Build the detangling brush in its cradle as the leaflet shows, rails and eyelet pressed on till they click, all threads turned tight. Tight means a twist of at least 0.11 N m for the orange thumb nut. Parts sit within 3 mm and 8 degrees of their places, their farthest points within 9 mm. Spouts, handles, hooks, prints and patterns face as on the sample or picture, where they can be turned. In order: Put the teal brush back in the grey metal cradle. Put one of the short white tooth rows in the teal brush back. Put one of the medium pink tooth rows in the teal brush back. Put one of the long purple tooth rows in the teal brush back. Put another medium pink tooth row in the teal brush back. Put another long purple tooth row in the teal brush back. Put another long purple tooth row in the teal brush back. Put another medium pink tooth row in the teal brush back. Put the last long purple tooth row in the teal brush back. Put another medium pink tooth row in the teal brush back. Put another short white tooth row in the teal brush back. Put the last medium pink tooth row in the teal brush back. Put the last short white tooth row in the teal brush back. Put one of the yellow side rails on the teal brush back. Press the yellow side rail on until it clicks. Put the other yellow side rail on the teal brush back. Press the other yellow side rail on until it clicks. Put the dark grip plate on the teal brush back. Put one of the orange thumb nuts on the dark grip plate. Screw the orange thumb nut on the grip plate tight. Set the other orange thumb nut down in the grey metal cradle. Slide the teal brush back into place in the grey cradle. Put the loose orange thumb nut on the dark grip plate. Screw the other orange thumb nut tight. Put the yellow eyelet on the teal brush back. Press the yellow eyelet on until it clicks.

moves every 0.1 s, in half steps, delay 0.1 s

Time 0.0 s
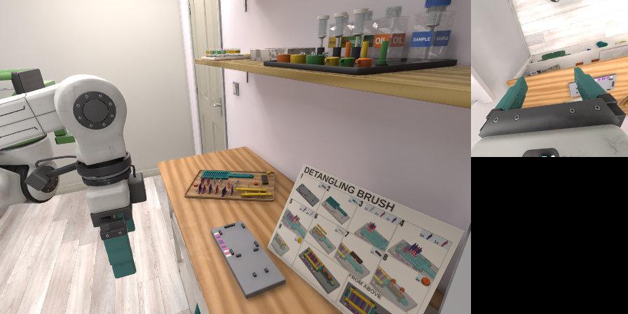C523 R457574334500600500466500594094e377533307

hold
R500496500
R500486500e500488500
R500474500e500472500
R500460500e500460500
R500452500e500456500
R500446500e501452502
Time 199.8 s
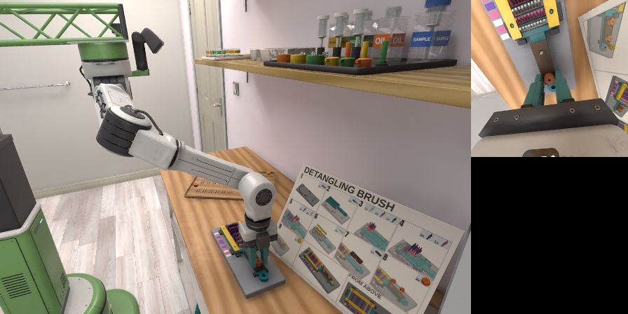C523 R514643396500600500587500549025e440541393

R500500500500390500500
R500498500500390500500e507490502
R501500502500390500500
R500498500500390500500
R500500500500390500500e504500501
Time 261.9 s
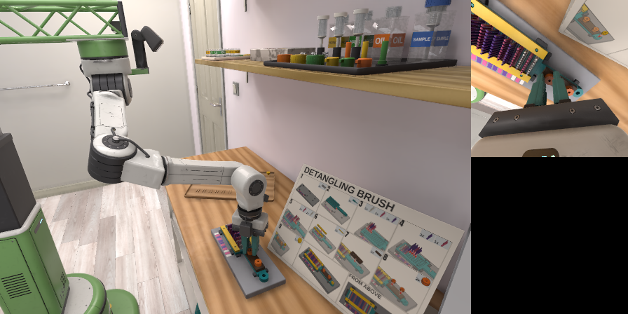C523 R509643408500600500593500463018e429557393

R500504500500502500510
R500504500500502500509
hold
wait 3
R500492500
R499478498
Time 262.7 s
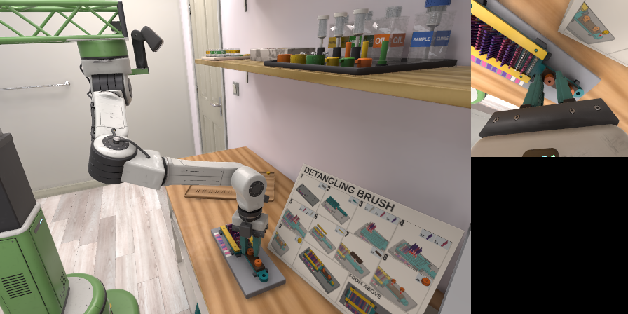C523 R509644408500600500593500462027e429557393

R500472494500494500500
R504478486500482500500
R508488479500472500500
R509496474500466500500e510482499
R510498472500464500500
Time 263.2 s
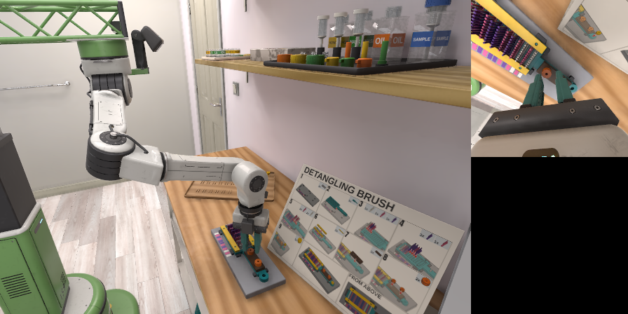C523 R511639405500600500597500476027e430553392

R512498469500462500500
R510500472500464500500
R509500474500466500500
R507500481500474500500
R506500486500482500500
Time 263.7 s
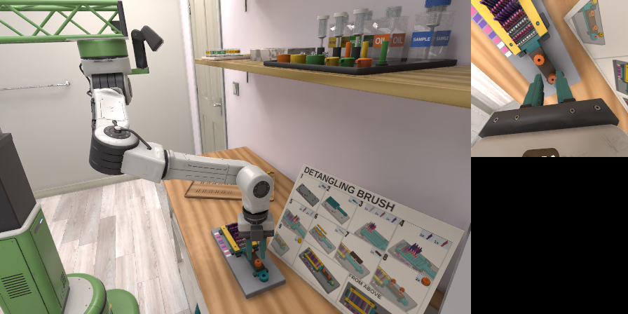C523 R513639398500600500600500508027e432551392

R504502493
R501510498
R500518500
R500522500
R500516500e501500502
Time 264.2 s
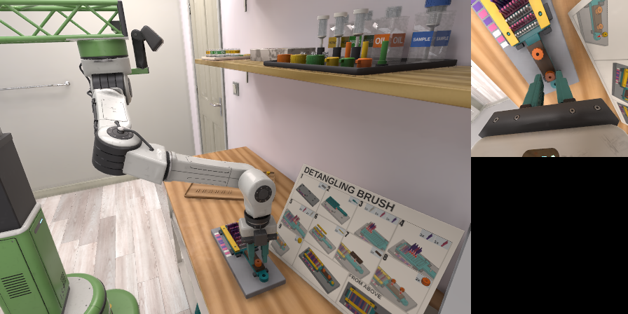C523 R514641396500600500599500513027e433553393

R498508501500498500500e500498500
Re502498499
R500498500500500500500
R500498500500500500473
hold
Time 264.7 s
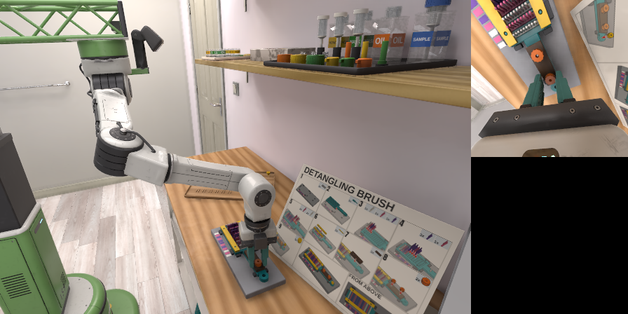C523 R514643396500600500599500514027e434553393

hold
hold
hold
hold
R498500499500524500500
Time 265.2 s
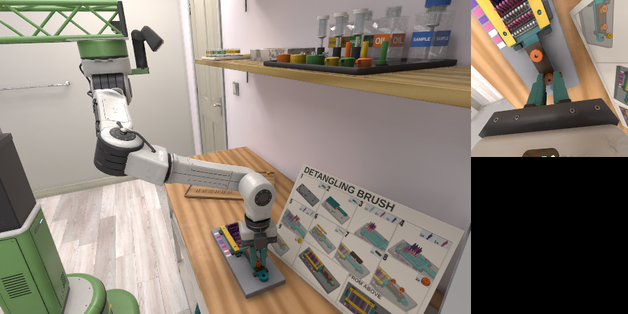C523 R514643396500600500599500514018e434553393

R498500499500566500500
R498500499500598500500e492518502
R498502499500610500500
R498502499500588500500
R498502501498548501500
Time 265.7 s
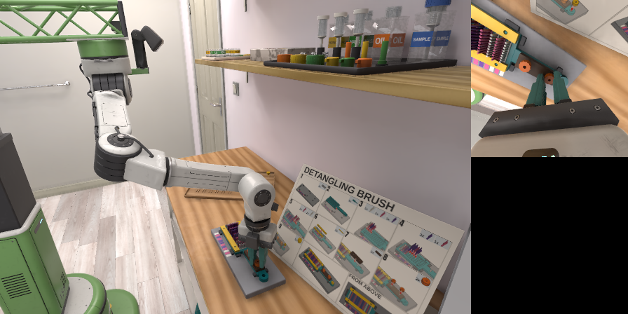C523 R514643396500600500584500445019e432558394

hold
hold
hold
R498500501502500501510
R498500501502500501507e504494499
hold
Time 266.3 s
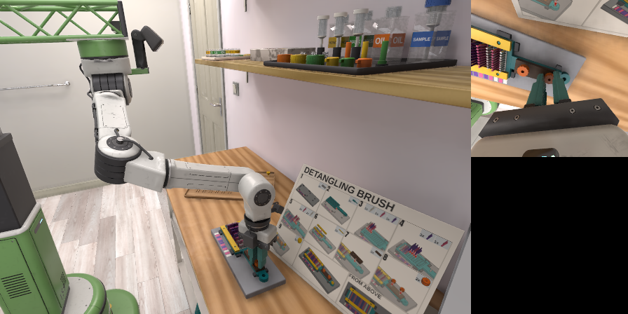C523 R514643396500600500580500440018e432558394

hold
R500500500500500500500
hold
R501492502
R501476502
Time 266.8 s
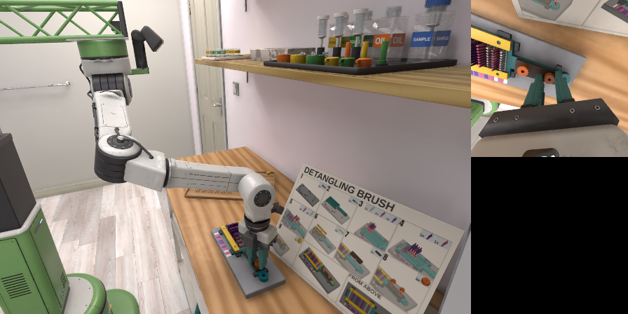C523 R514643396500600500580500440025e432557394

R498466509500498500500
R498464521500494500500
R498474549500484500500e503482495
R496486578500474500500e508490500
R496498604500466500500e514500506
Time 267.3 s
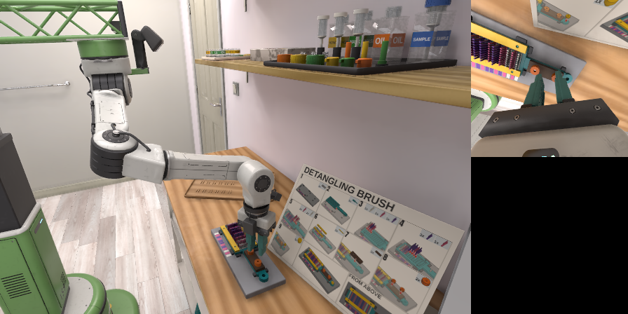C523 R513636406500600500586500449025e432553392

R497500616500462500500e522504510
R498500620500460500504e534504515
R500500619500460500500e539502518
R504498618500462500500
R506500617501462502500
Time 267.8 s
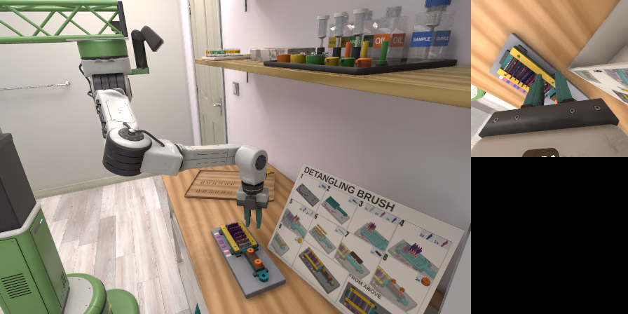C523 R513636436500600499598499482029e440554397

R507500619501462502500e559506537
R508500619500460500500e563504542
R512500617502460499500e564506547
R514500617502462499500e569504555
R517498618500462500500e571502562
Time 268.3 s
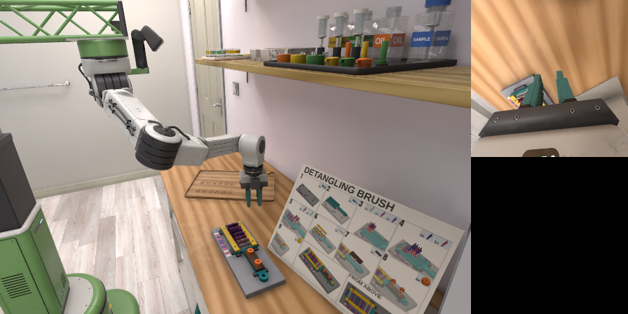C523 R516636467500600500599500517029e457556408

R519498618500462500500e571502570
R521500617500462500500e566502574
R522500615502462499500e563500579
R522498616502460499500e561500586
R526498615500460500500e557498592
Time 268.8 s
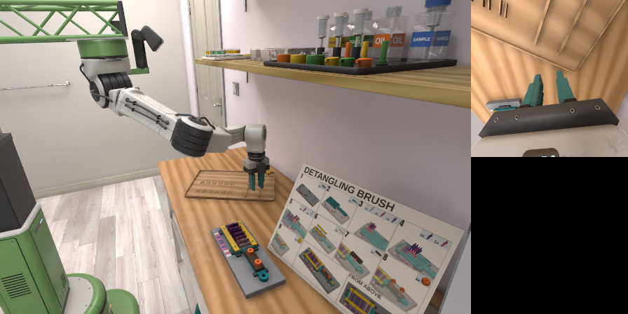C523 R521636498500600500587500550029e474556429

R528498615500462500500e552496597
R530500614500462500500e548494603
R534498613501462498500e540496605
R534498613501460498500e533496609
R535498611500460500500e527492619
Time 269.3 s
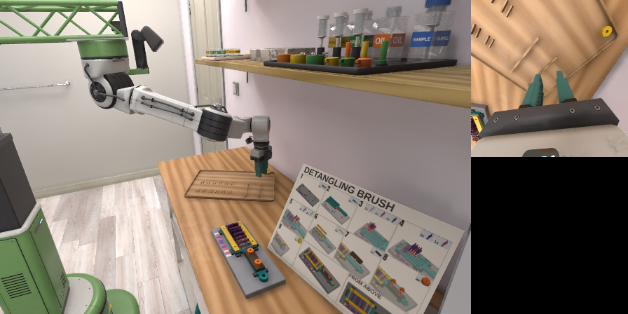C523 R529636528500600500564500577029e486555457

R537500610500462500500e518496622
R537504602502466499500e508498619
R532514584502470499500
R525526563499476498500
R517538543499484498500
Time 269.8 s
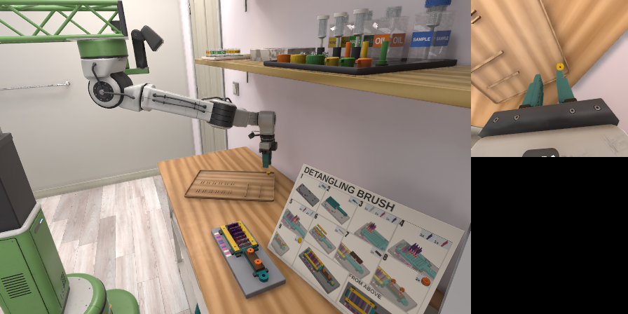C523 R537639552500600500538500592029e488555487

R509540524
R505532509500498500500
R502516501
R500506500
hold
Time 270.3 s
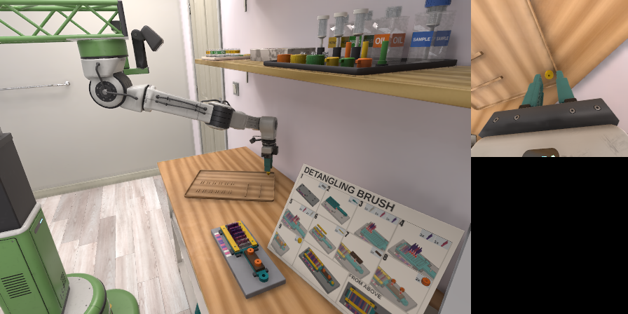C523 R539646555500600500535500594029e485559494

hold
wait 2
R499508498
R499516498
R500522500
R500518500
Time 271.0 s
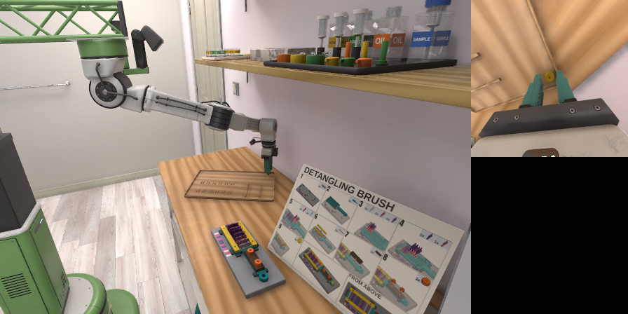C523 R539649555500600500535500594029e484561496

R500512500
hold
hold
R498498501502498499471
hold
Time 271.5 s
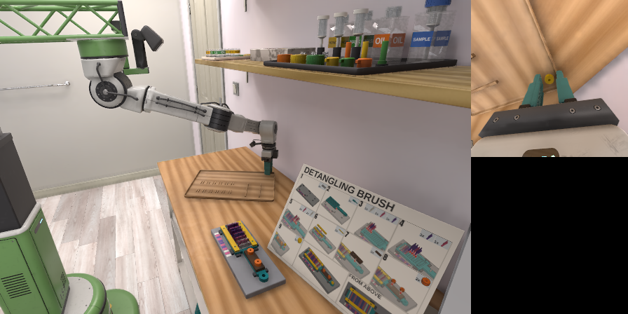C523 R539650555500600500535500594029e484562496

hold
hold
hold
hold
R500498500
R500484500
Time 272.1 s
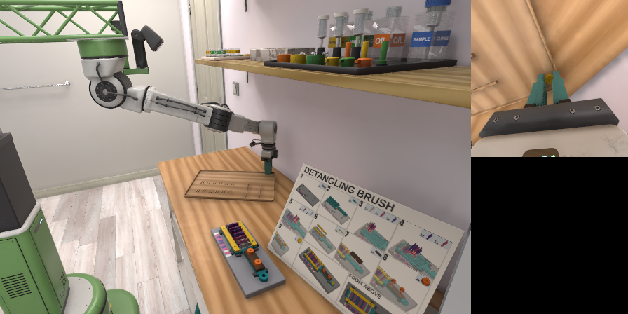C523 R539650555500600500534500594017e484562496

R499466498e513478481
R492446486500504500500e522466454
R480434468500506500500e526462427
R466440441500510500500
R453456420500512500500
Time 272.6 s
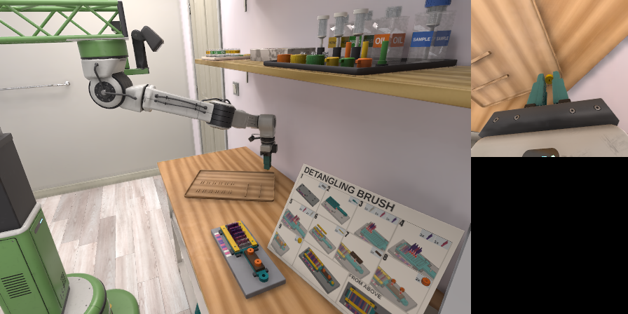C523 R536639551501600500537499593017e489554480

R448476403499514502500
R447492395499516502500e483498375
R451500392501518502500e477498382
R456502390500518500500e470498386
R461502391500516500500e463498392
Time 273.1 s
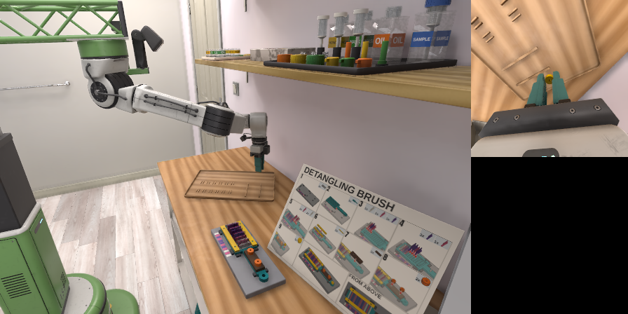C523 R524634525501600501550499587017e484553448

R465500389499516502500
R470498386499516502500
R474500387500516500500
R478500385500516500500e441490409
R480500385500516500500e442484419
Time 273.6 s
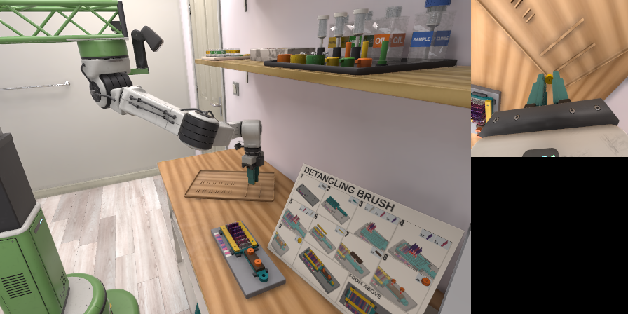C523 R516635496501600500562499578017e471553422

R486500385498516501500e440486426
R488500384498518501500e438488431
R492500383500518500500e437486437
R494500383501516502500e437482442
R497500384501516502500e442488453
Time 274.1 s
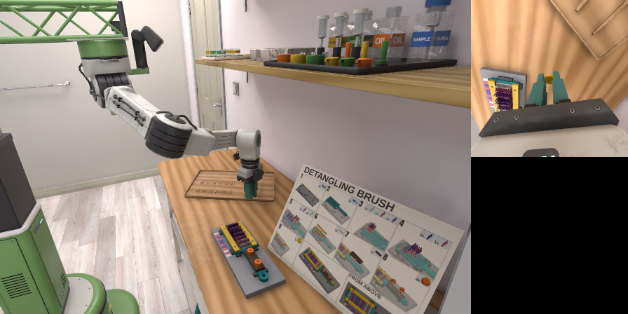C523 R513635465501600500573499568017e455549404

R501498385498516501500e443484457
R503498384498516501500e447488464
R503500384500516500500e451488469
R505500384500516500500e457488473
R507500383500516500500e465490479
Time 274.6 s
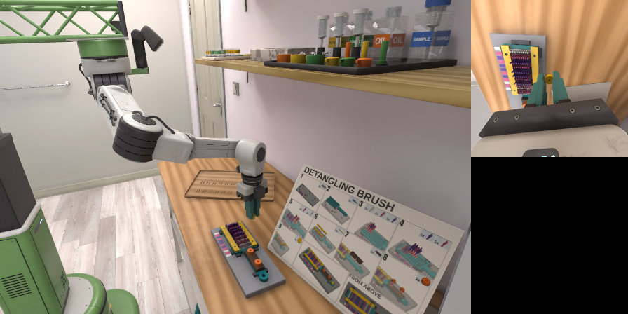C523 R513635435500600500582500557017e441546395

R509498384500516500500e470492484
R509498384499516498500e475490487
R509498384498516499500
R508500389498516501500
R509504403500514500500
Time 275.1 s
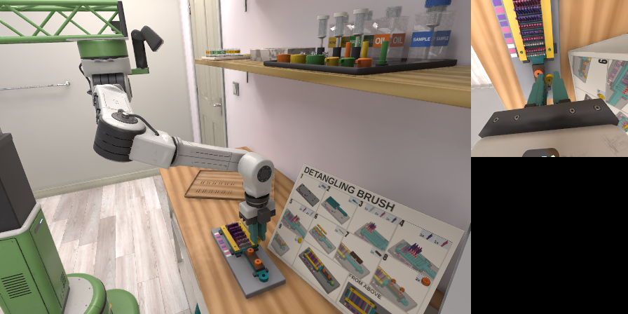C523 R516634405500600500590500544017e436544392

R506512421500512500500
R504524443500508500500e508512506
R504534463498506501500
R503532482
R501522496
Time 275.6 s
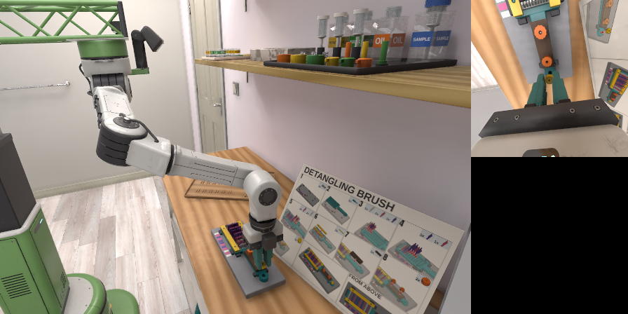C523 R517640389500600500593500536017e438549394

R500510500
hold
hold
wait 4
R501502502
R503506503
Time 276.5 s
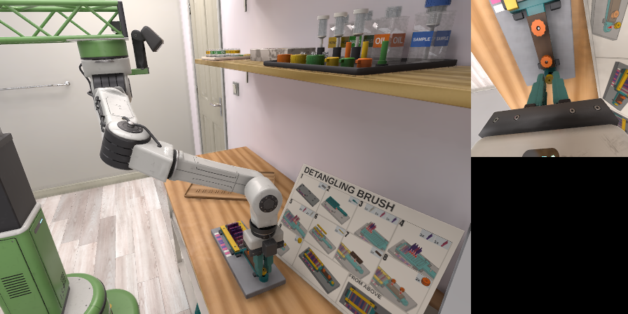C523 R517642388500600500593500536017e438550394

R501512504
R501516502
R500514500
R500510500
hold
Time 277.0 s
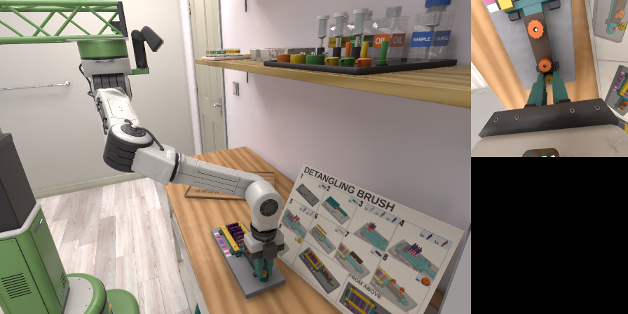C523 R517646389500600500593500536017e439552395

hold
R500502500502500499510
R500502500502500499508
hold
hold
hold
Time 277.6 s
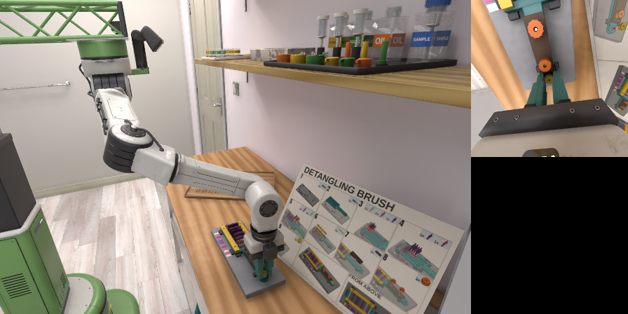C523 R517646389500600500593500536025e439552395

hold
R498494499
R498486501
R500482500
R502490499500498500500
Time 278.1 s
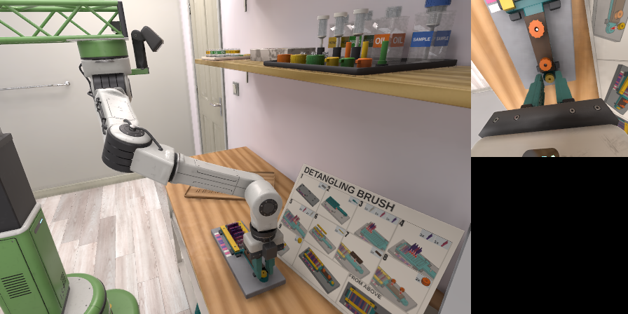C523 R517644389500600500593500536025e438551395

R501496498500496500500
hold
hold
hold
R500500500500500500475
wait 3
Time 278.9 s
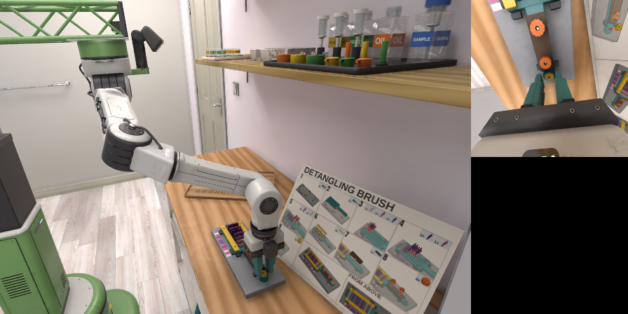C523 R518644389500600500593500538023e438551395

hold
hold
hold
hold
R498502501
R498508501
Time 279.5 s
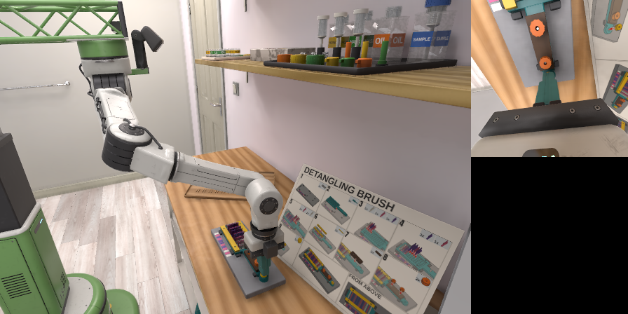C523 R518644389500600500593500538000e438551395

R500514500
R500520500
R498526501
R500530500e509512508
R500532500
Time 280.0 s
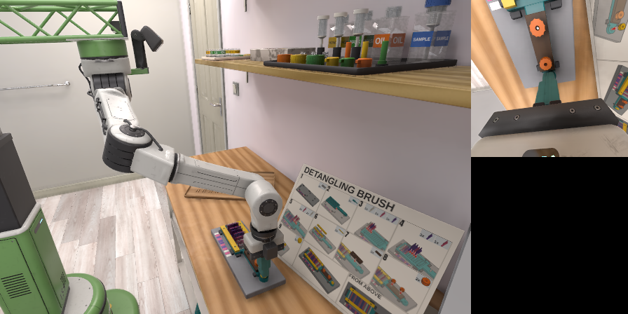C523 R517645388500600500593500538000e439552395

hold
hold
R500518500
R500500500
R500468500
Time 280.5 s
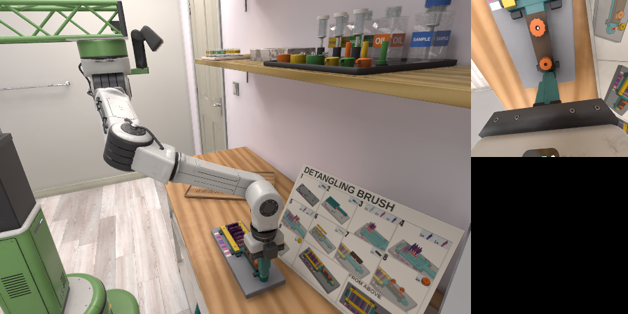C523 R517645388500600501593500538000e439551395

R500430500498500499540
R497408503498500499540e481438479
R488406510500500500540e475436478
R469408522500500500540e459438475
R453414533500500500540e446442474
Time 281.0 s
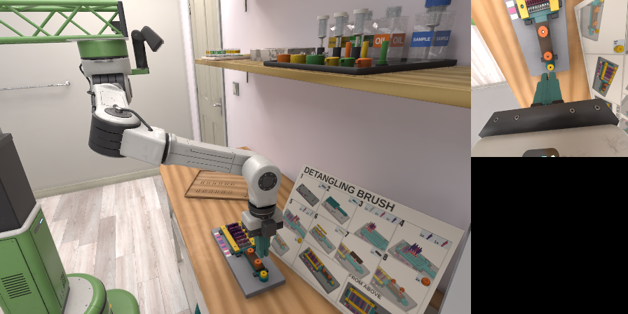C523 R515624391501600499593500538012e432538390

R455436532502500499540e452454481
R466460525502500501540
R482484516501500502540
R493496506500500500540
R500500500500500500540
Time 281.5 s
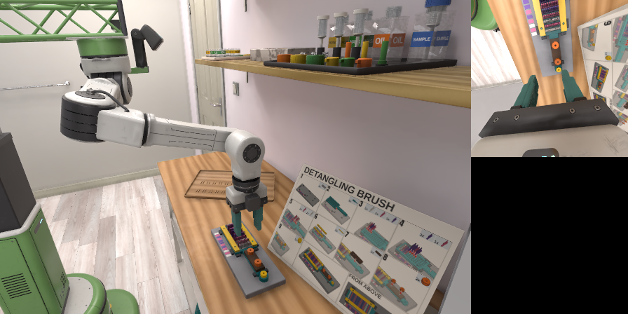C523 R507614396501600500593500538057e425531387

R500500500500500500537
hold
hold
hold
hold
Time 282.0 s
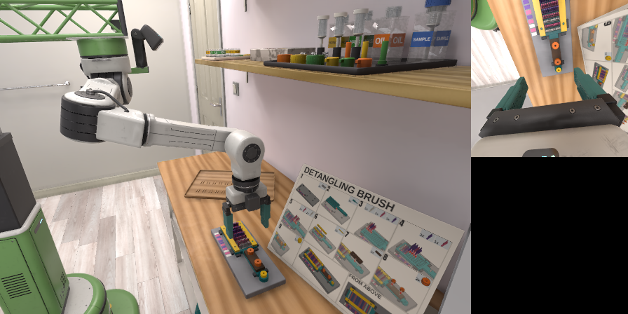C523 R507614396501600500593500538094e425531387

hold
hold
hold
hold
hold
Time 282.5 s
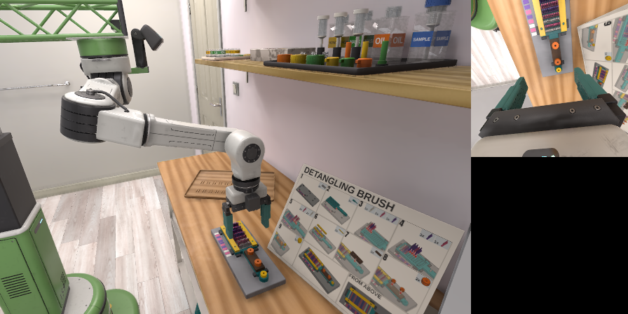C523 R507614396501600500593500538094e425531387

hold
hold
hold
hold
hold
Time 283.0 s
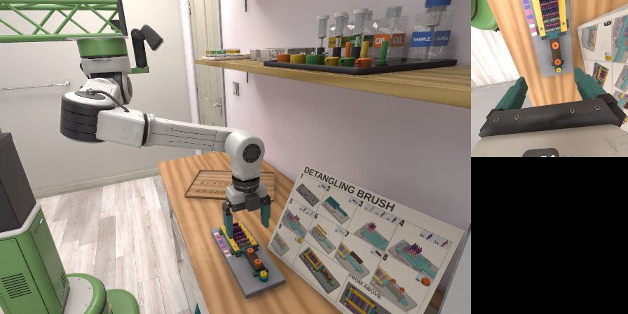C523 R507614396501600500593500538094e425531387

done
